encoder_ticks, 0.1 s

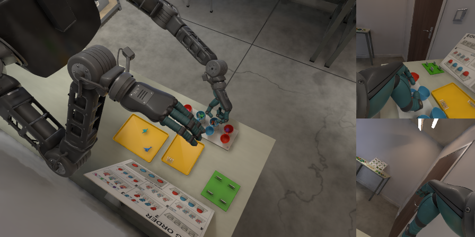R joints 48 13 -26 121 3 -98 30, 587 -119 521, 50 1 -87, 87 0 50, 96, tips 15 -12 123, 21 106 124, 4 106 125, -13 107 122. L joints 20 32 -32 81 77 -40 7, 569 136 86, -11 -68 -73, -99 16 0, 11, tips 17 -29 107, 17 -65 108, 7 -44 74, -10 -40 66. Torso joints 467. Base. Camera 729 -289 995, -29 35 -89, 85 53 -7
2596,2196,1748,3420,2084,935,2385,96,15,-12,123,21,106,124,4,106,125,-13,107,122,2271,2409,1680,2966,2920,1592,2123,11,17,-29,107,17,-65,108,7,-44,74,-10,-40,66,467,0,0,2048

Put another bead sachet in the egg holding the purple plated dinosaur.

2596,2197,1748,3420,2085,934,2385,96,15,-12,123,21,106,124,4,106,125,-13,107,122,2277,2421,1625,3070,2649,1573,2357,9,17,-29,106,18,-61,108,7,-44,74,-10,-41,66,467,0,0,2048
